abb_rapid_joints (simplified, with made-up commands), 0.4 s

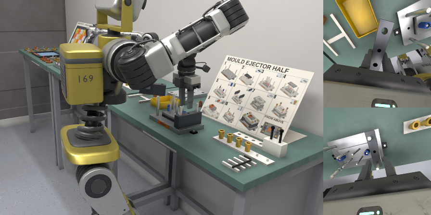R joints 119 5 -115 111 -71 61 82, 332 29 114, 6 1 -100, 22 -98 1, 35. L joints 118 87 -115 138 -87 91 27, 282 312 119, -1 1 -100, -40 -91 0, 28. Torso joints 422. Base. Camera -222 -1011 488, 38 87 -32, 92 -39 4
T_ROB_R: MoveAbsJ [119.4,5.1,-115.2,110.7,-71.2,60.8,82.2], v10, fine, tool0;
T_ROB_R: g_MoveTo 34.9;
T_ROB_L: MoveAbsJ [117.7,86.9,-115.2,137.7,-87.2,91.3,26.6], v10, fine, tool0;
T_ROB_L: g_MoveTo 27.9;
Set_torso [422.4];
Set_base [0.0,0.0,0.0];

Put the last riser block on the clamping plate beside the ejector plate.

T_ROB_R: MoveAbsJ [126.3,20.0,-112.3,116.2,-62.4,69.2,71.8], v300, fine, tool0;
T_ROB_L: MoveAbsJ [123.2,63.4,-113.1,137.3,-75.0,84.3,73.9], v300, fine, tool0;
T_ROB_L: g_MoveTo 16.1;
Set_base [0.1,0.0,0.0];
